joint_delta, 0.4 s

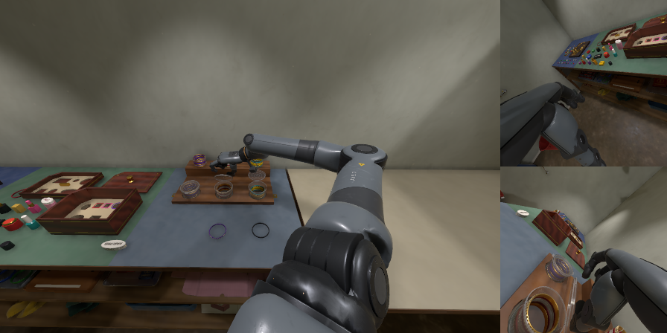R joints -36 89 28 96 134 -31 -61, 519 -553 122, 43 2 -90, 81 42 40, 24, tips 17 18 107, 26 74 109, 6 44 75, -13 40 67. L joints 104 100 -86 108 -86 66 -148, 537 274 302, 0 0 -100, -100 0 0, 96, tips 17 13 122, 29 -106 123, 6 -107 125, -18 -107 121. Torso joints 573. Base. Head -60 33. Camera 94 -77 562, 42 -73 -55, -87 -50 0

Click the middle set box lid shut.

R341639548547416547721495t500504501i500495500m500499500r500501500 B500500500
